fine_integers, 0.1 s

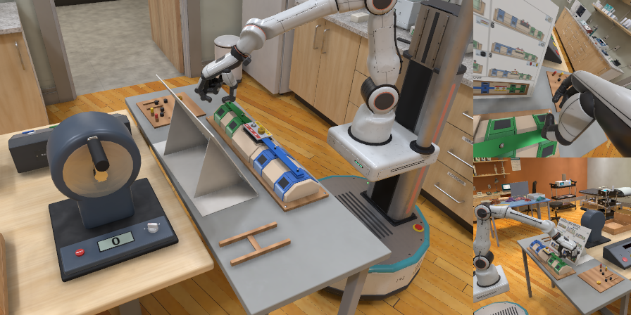R 612 -244 100, -1 2 -100, 86 -51 -2, 19, tips 24 38 154, 24 95 156, 9 62 105, -14 57 94, -30 56 85. Base. Camera 1108 1013 825, -34 -73 -59, -91 41 2
61183,-24397,10007,-27142,-15375,-41,1914,2437,3795,15406,2418,9475,15631,918,6204,10518,-1402,5726,9387,-3045,5563,8463,0,0,0

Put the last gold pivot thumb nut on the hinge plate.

62509,-29623,9320,-27253,-15553,-109,1908,2446,3785,15401,2416,9478,15625,916,6207,10531,-1405,5719,9363,-2962,5564,8409,6,-3,-1
